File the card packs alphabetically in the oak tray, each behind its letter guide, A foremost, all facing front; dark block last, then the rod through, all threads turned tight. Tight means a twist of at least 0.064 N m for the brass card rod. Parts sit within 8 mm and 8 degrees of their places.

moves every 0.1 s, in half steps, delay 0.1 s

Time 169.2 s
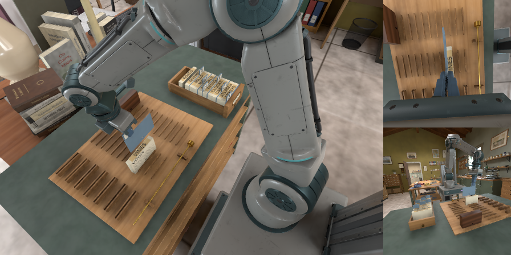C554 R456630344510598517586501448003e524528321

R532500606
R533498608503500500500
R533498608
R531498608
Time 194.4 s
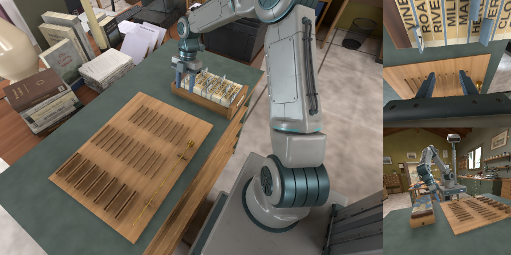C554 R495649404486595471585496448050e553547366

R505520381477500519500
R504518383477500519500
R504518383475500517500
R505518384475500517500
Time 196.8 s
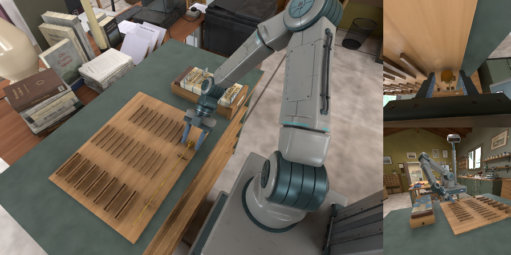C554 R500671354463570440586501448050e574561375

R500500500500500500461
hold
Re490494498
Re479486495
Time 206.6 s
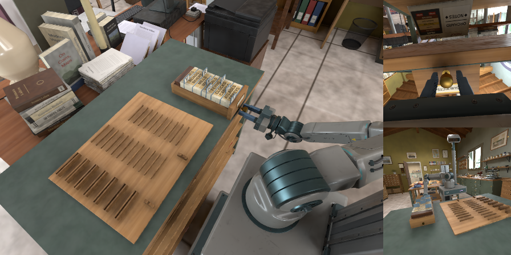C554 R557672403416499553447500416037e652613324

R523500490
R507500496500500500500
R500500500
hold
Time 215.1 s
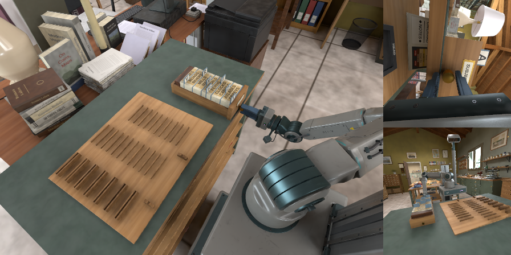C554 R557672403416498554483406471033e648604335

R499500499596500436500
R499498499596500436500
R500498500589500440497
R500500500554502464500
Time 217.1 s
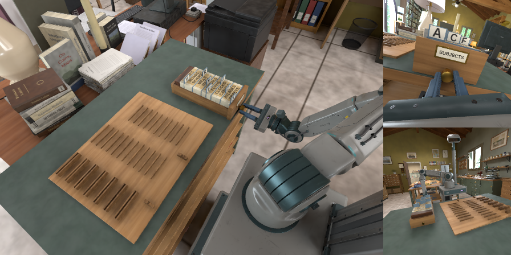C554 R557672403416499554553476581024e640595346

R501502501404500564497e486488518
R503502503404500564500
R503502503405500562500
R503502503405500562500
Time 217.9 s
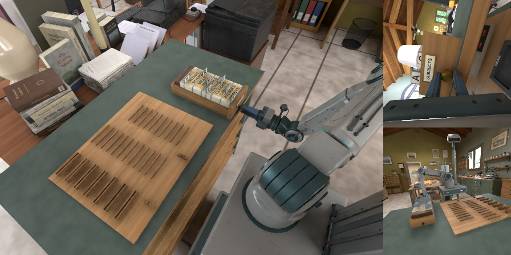C554 R557671403415499553508598516024e633590354

R504504504404500564500e490496512
R503504503404500564500
R503504500402500562500
R503502500405500562500e491496508
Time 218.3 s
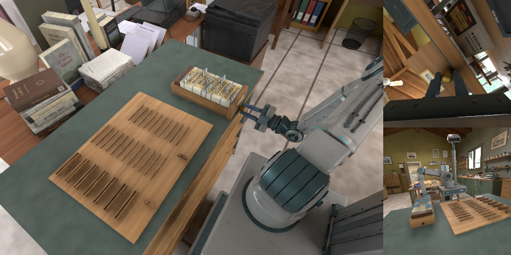C554 R557671403416498554467580450024e631589357

R503502500410500558500
R503502500442500537500
R504500502475500514500
hold
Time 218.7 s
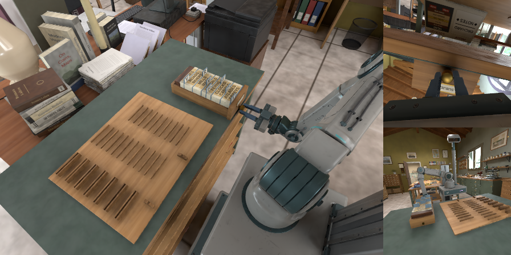C554 R557672403416499554449531420024e628588359

hold
hold
R501500501541502474509
R501500501579502450500e515508486
R500502500596500436500
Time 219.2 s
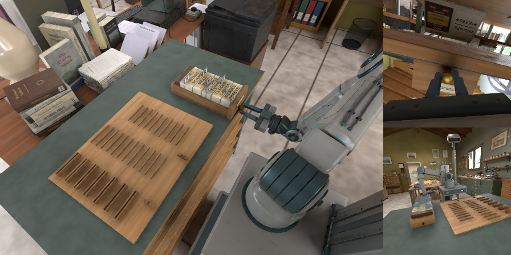C554 R557672403416499554450540423033e628588359

R501500499598500435500
R499500499598500435500e513506488
R500500500596502436500
R500500500596502436500
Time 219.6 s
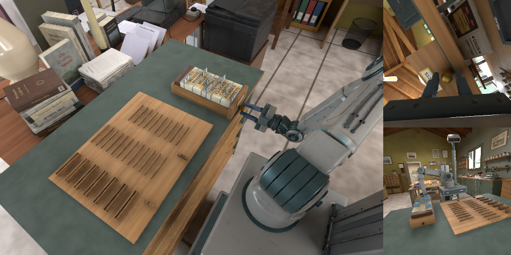C554 R557672404416499554482595474033e631589356

R499500499596500436500e515508484
R499500499595500435500
R501500499596500436500
R500500500598500435500e515510484
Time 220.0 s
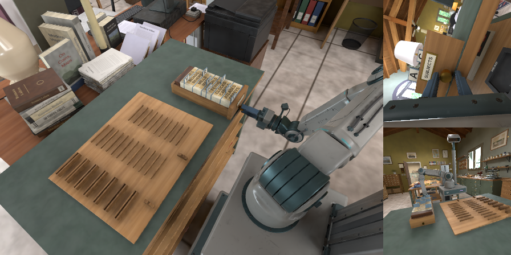C554 R558672403416499554525588540033e634591353

R499500501598500435500
R499500499596500436500e519512477
R499500499596500436500
R500500500596500436500
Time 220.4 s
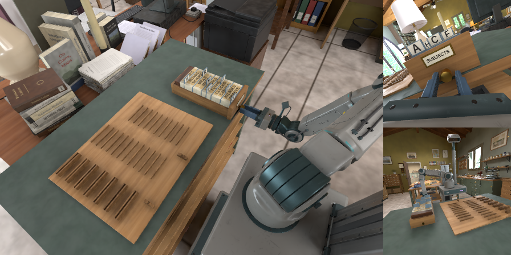C554 R557672404416499554552524582033e637593350

R500500500596500436500e518514475
R500500500596500436500
R500500497596500436500
R500498500596500436500
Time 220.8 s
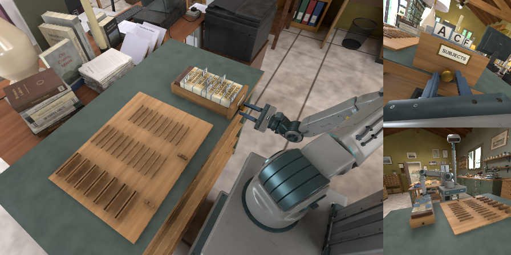C554 R558672403416499554546445570033e641596345

R499500501596500436500e520522471
R500500500596502436500
R499500499596502436500
R499500499596500436500
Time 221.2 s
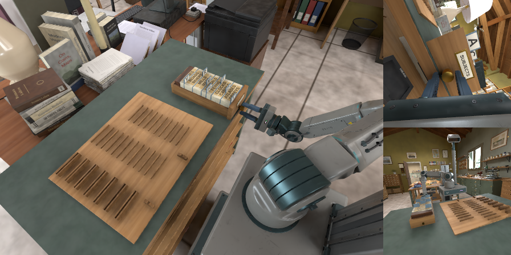C554 R558672404416499554510401513033e645601339

R500500500598500435500e519534461
R500500500596500436500
R499500499596500436500
R497500500596500436500
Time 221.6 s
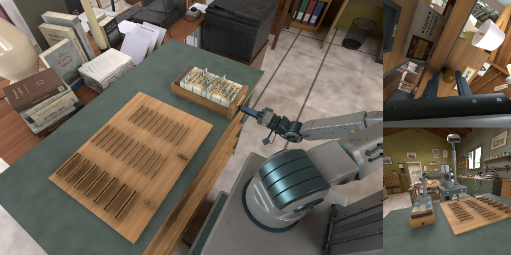C554 R558672404416499554468421448033e649607331

R500500500589502440497
R501498499554502464500
R499498499509500495500
R499502501459498526500
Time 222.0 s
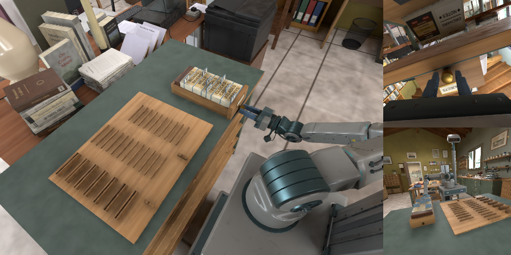C554 R558672403416499555447478418033e652615323

R501502501424498550500
R503500500407500561500
R500500500404500564497
R500500500404500564500
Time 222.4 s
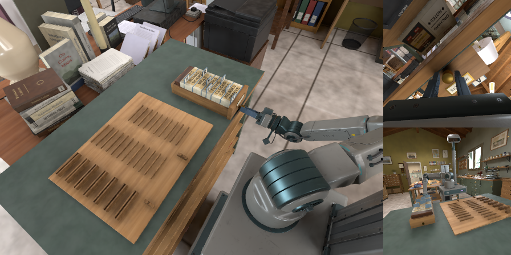C554 R558672403416499554461432438030e650609330

R500500500405500562497
R501500501405500562500
R501502501404500564497
R501504501404498564500
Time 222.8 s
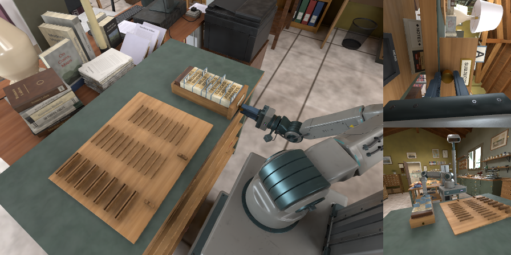C554 R557671403416498554501400498025e646601338

R501504501404498564497e482482530
R501504501404500561500
R501504501404500561500
R501504501402500562500
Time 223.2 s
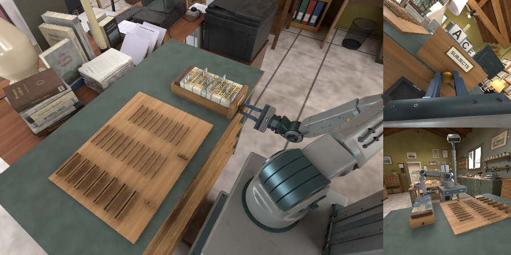C554 R557671403416498554540431560024e642597344

R501504501404500564500e486490518
R501504501404500564500
R501502501404500564500
R501502501405500562500
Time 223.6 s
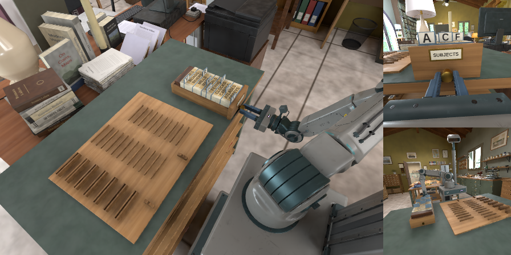C554 R557671403416498554554506584024e638594349

R503502500405500562497
R504502502404500564500e488492514
R504502502404500564500
R504502502404500564500
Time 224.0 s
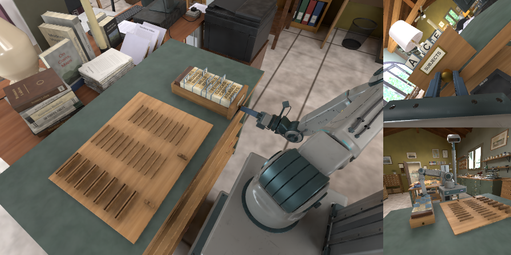C554 R557671403416498554533577555024e635591353

R504504502402500562500
R504504502404500564500
R504504502405500562500e492496510
R504504502405500562500
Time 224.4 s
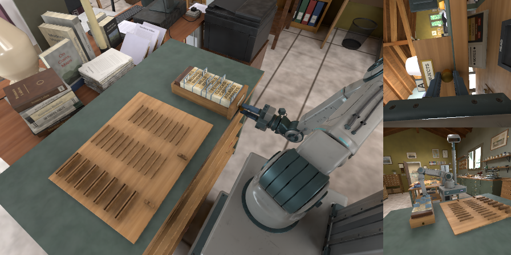C554 R557671403416498554492599490024e631589356

R504504502402500562500
R504504502402500562500
R501502501410500558500e493498507
R503502500443500539500
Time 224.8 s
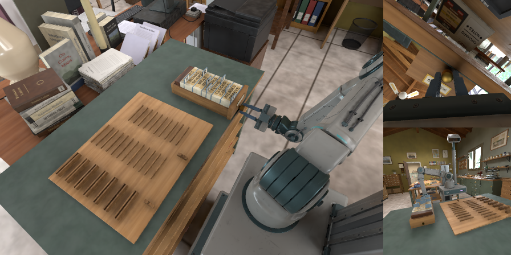C554 R557671403416499554456559432024e629588359

R503502500477500516500
hold
hold
R503502500538502473509
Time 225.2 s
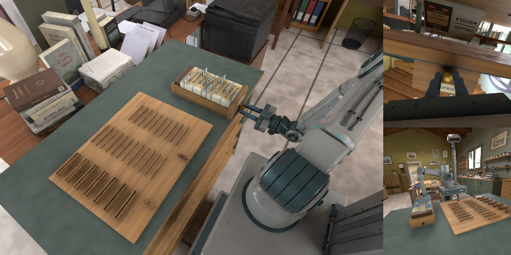C554 R557671403416498554449530420024e629588359

R503502500577502448500
R500500500598500435500
R500500500598500435500e515506484
R500500500596500436500
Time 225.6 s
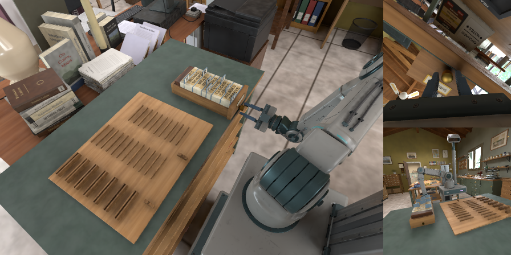C554 R558672403416499554463574444033e630589358

R500500500596502436500
R499500499596502436500
R499500499596500436500e516508482
R500500500595500435500
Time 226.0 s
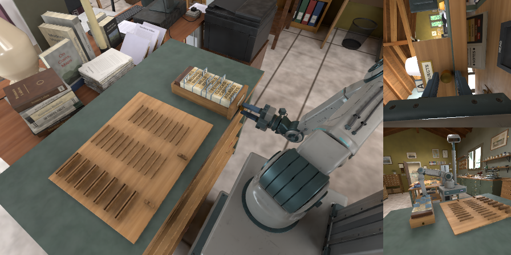C554 R558672403416499554503600508033e632590355

R500500500596500436500
R497500500596500436500
R500500500598500435500e516510482
R501500499598500435500
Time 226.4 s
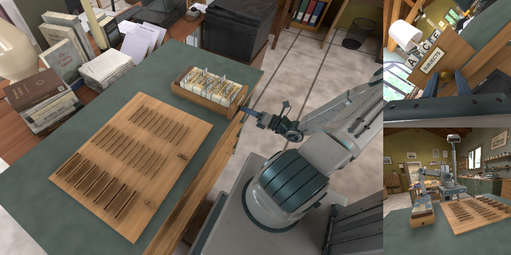C554 R557672404416499554542562567033e635592352

R500500500596500436500
R499502499596500436500e518516478
R499500499596500436500
R501500499596502436500
